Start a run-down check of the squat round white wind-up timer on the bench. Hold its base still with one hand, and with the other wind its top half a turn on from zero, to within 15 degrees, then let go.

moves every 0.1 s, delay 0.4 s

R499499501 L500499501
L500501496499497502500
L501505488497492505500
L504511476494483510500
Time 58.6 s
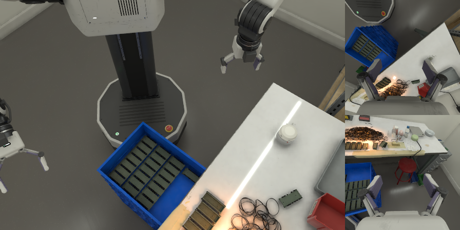C561 R399688302544549425423478441096e362590374 L553687393500600500600500510096e591594449

L508516463491474515500
L512520457489468518500
L514521457489467519500
L515521459489467520500
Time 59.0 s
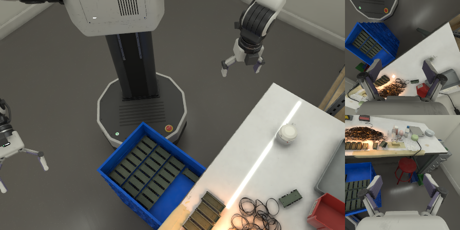C561 R399687302544549425423478441096e362589374 L554689389495600498598505517096e592595449

L516520461489467520500
L516519464489467520500
L516518466488467521500
L516517470487468521500
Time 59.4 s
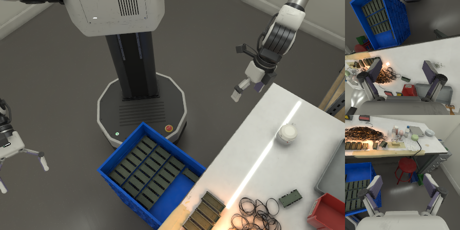C561 R399687302544549425423478441096e362589374 L559697371475594478577533555096e599609449

L516515474487468521500
L516512478487469522500
L515510483486469523500
L517509490486469522500
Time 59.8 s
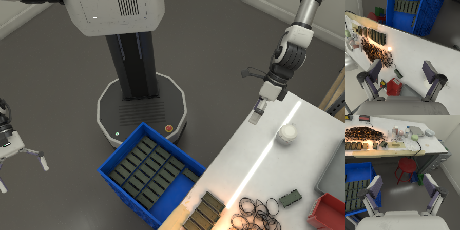C561 R399687302544549425423478441096e362589374 L565706356465580451531559574096e603622449

L519507496485469522500
L521507504485469522500
L522507512486469522500
L524508521486469522500
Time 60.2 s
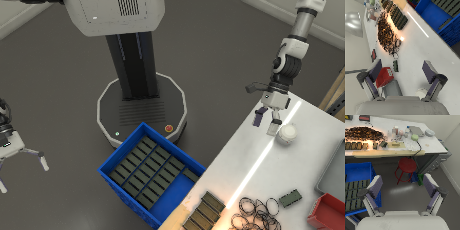C561 R399687302544549425423478441096e362589374 L572712347471558424478573564096e604629447

L526509528486469523500
L526511535488470524500
L527515541489471526500
L526522540491474528500
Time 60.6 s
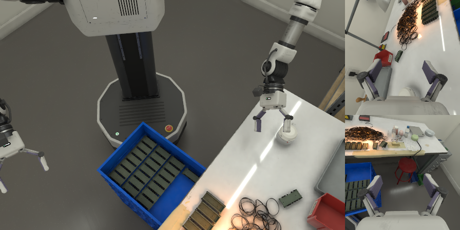C561 R399687302544549425423478441096e362589374 L581716349494535407433568530096e605635446

L523530535494478532500
L517530523497485530500
L511525513500491524500
L506516506501496515500
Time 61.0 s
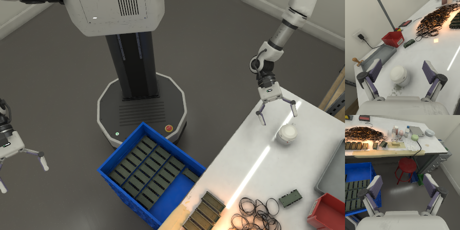C561 R399687302544549425423478441096e362589374 L592722363523523405409541488096e605640445

L502507503501498508500
hold
L499499501
L499499501501500500500
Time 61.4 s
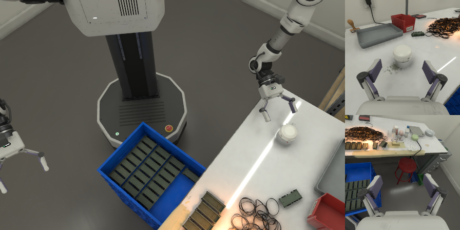C561 R399688302544549425423478441096e362589374 L599734371530530409405504470096e604643438

hold
hold
L502507491500500500492
L504515481
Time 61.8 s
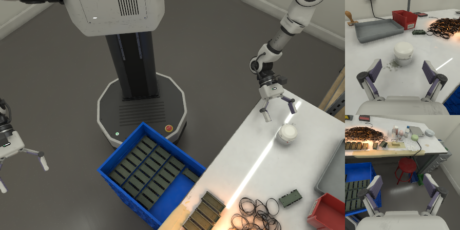C561 R399687302544549425423478441096e362589374 L600735372529532410405500469096e604643437

L505519472
L506518471
R499499502 L505512478
L503506487
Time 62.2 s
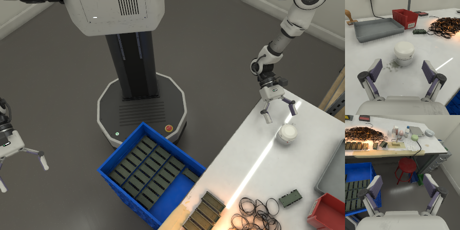C561 R399687302544549424423477441096e362589374 L600737370529532410405500469089e603643433

L501501495
hold
L499499500
L499499500500500500460
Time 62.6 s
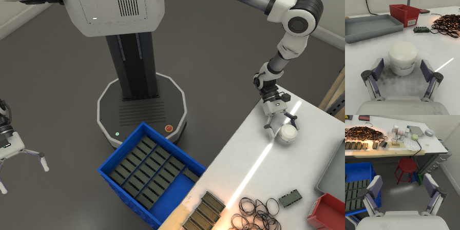C561 R399688302544549425423478441096e362589374 L603744359529532410405500469088e593647411

L500499500500500500460
L500499501500500500460
L499498501500500499460
L499499501500500499490
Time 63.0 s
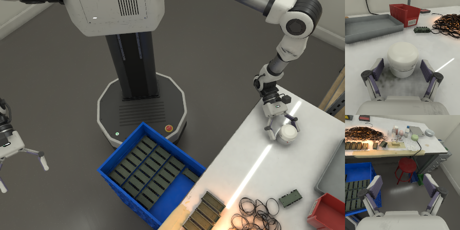C561 R399687302544549425423478441096e362589374 L603744358529533410405500469088e592648409

L499499501500500500490
L499499501500500500490
hold
hold
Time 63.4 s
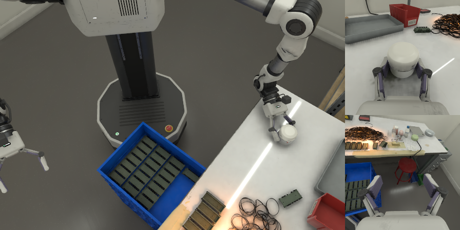C561 R399688302544549425423478441096e362589374 L603744358529533410405500469061e592648409

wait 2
R505502501500498502483 L499489501
R512506502500495505500 L496479499
R521511503500492509500 L484468494499504498500
R528515504500489513500 L470462489498508496500
R532518504500488514500 L458468483497510494500
R534518504500487515500 L450477479496512493500
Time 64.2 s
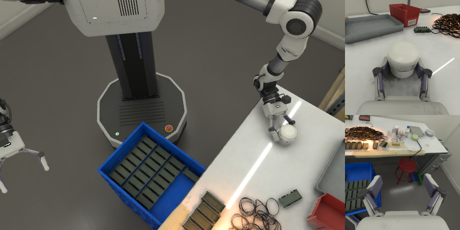C561 R400688302544549425423477440096e363589374 L603743358529533410405500469061e593647410

R533518504500487515500 L445486477496513492500
R533518504500487514500 L444490477497513492500
R533517504500487514500 L444493478497512493500
R532517505500487514500 L444493479497512493500
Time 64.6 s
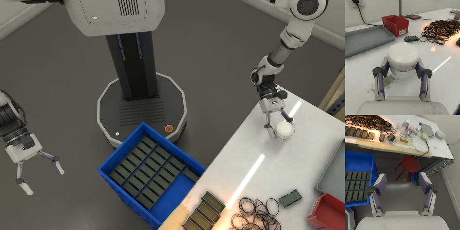C561 R411694303545557431438465430079e379590370 L593730354524530408403505477061e596638416

R532516505500487514500 L444495479497512493500
R532516505500488514500 L443495478497513493500
R525514504500490511500 L444497478497512493500
R518509503500493508500 L443497478497512492500
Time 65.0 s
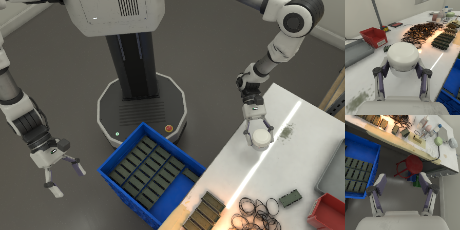C561 R425702304544567440460455420079e399593368 L570726344510525404401515494061e582636397

R508504502500496504500 L442497479497512492500
R502501502500498501500 L444497480498512493500
L445498479498512493500
L445498479497512493500
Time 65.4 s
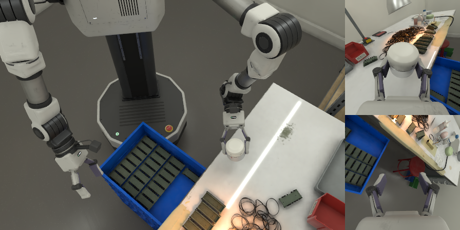C561 R438709305539575447483449415079e416597369 L547725335496521402404524509061e562637379

L445498479497512493500
L444499479498513493500
L444499479498513492500
L445499479497512492500
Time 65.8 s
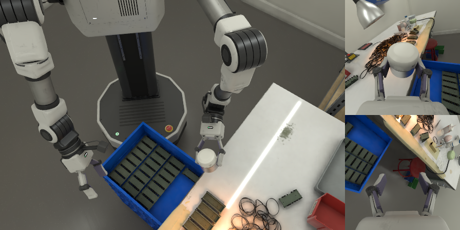C561 R441710305539577449489449415079e419598370 L524724325481518404410535524061e539636369

L445499478497512493500
L446499479498512493500
L447500479498512492500
R500499501 L446500479497512492500
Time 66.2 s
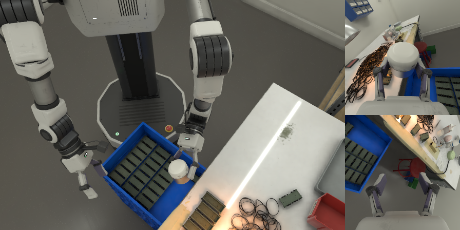C561 R441710305539577449489449415079e419598370 L501725316466518408419545538061e519636365

L446501479498512493500
L448500480498511493500
L459500484498509494500
L472501489498506496500
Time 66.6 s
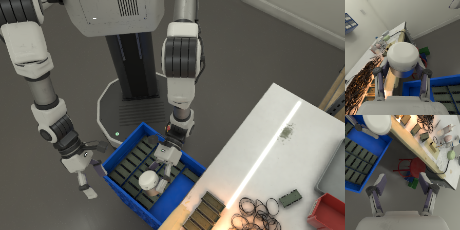C561 R441710305539577449489449415079e419598370 L478725307453518414432555549061e502637365

L487501494499504498500
L496500498500502499500
hold
hold
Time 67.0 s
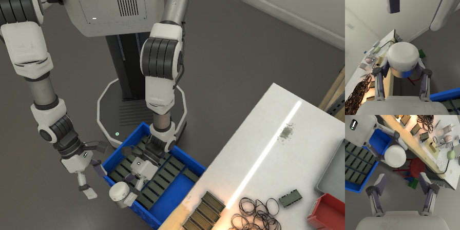C561 R441710305539577449489449415079e419598370 L456726299442521421446563556061e490640367

hold
hold
R500499502 L501498501
L501497501
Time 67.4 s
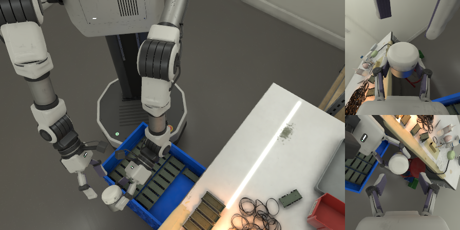C561 R441710305539577449489449415079e419598370 L452727297439521424450564558061e489641367

hold
R500499502
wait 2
R508505500
R516512498
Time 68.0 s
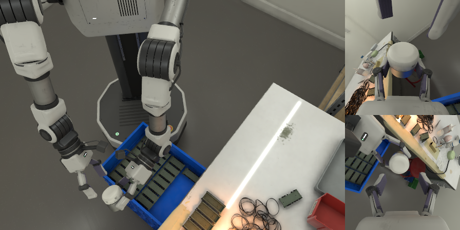C561 R441710305539577449489449415079e419598370 L453726297439521423449564558061e489641367

R519518496
R517518493
R511514494
R505508496
R502503499 L500498502
